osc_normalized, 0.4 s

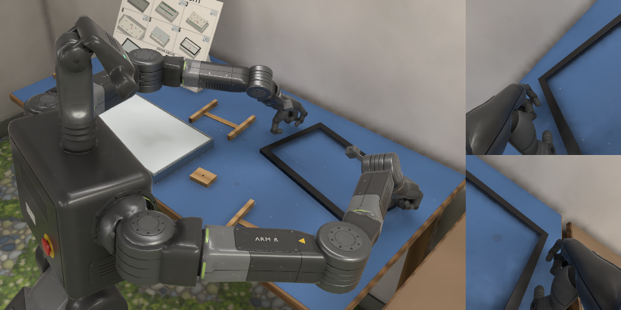R 694 -241 21, 0 0 -100, 100 0 0, 31, tips 16 15 107, 16 78 108, 6 43 74, -10 40 66, -22 39 59. L 696 165 21, 0 1 -100, -100 1 0, 30, tips 15 -16 108, 16 -78 108, 7 -43 74, -10 -40 66, -21 -39 60. Base. Camera -184 -799 971, 45 64 -63, 82 -58 0

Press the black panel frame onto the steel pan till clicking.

[-0.003, 0.016, -0.120, 0.000, 0.000, 0.000, 0.36, 0.000, 0.000, 0.000, 0.000, 0.000, 0.000, 0.000, 0.000, 0.000, 0.000, 0.000, 0.000, 0.000, 0.000, 0.000, -0.002, -0.017, -0.117, 0.000, 0.000, 0.000, 0.37, 0.000, 0.000, 0.000, 0.000, 0.000, 0.000, 0.000, 0.000, 0.000, 0.000, 0.000, 0.000, 0.000, 0.000, 0.000, 0.000, 0.000, 0.000]
